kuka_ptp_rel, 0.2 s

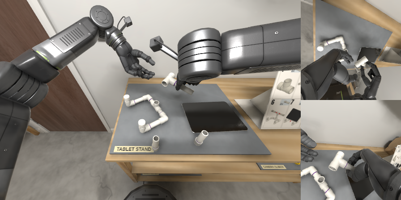R joints 142 31 -107 121 77 -92 126, 490 -117 171, 28 10 -96, 78 -60 16, 14, tips 15 33 123, 23 63 125, 7 63 125, -10 43 56, -22 41 51. L joints 111 24 -78 64 132 -91 101, 530 -3 221, -51 -84 -19, -26 -5 96, 44, tips 15 -17 124, 24 -76 125, 7 -76 126, -10 -40 66, -21 -39 60. Torso joints 177. Base. Head 0 35. Camera 168 0 411, 71 0 -71, 0 -100 0

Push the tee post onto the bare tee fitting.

R: PTP_REL {A1 0.04, A2 -0.26, A3 0.87, A4 2.04, A5 -1.35, A6 0.82, A7 0.34}
R: GRIP(0.0)
L: PTP_REL {A1 -1.20, A2 -1.37, A3 -1.06, A4 0.88, A5 -0.98, A6 1.27, A7 3.05}
